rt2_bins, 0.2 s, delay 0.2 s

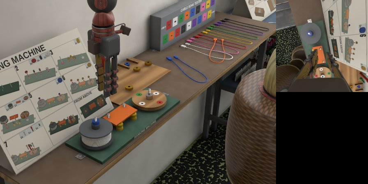R 507 302 151, 1 0 -100, 97 -22 2, 30. Base. Camera -178 1136 761, 48 -71 -51, -83 -56 0

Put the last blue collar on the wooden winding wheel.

0 143 92 123 128 126 135 196 128 128 128
